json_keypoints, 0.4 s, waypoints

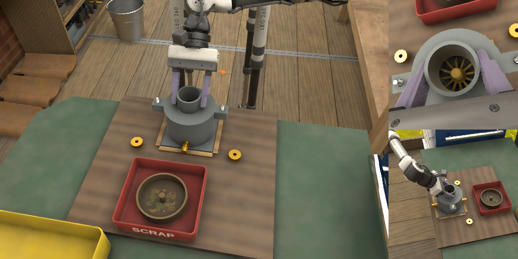R 665 -61 127, 67 -8 -74, -11 -99 0, 58. Camera 1198 7 665, -64 -7 -77, -7 100 -3
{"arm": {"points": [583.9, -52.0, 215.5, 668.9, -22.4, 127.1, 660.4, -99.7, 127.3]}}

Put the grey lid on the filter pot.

{"arm": {"points": [583.7, -52.0, 215.6, 669.6, -13.5, 127.1, 659.2, -108.7, 127.4]}}
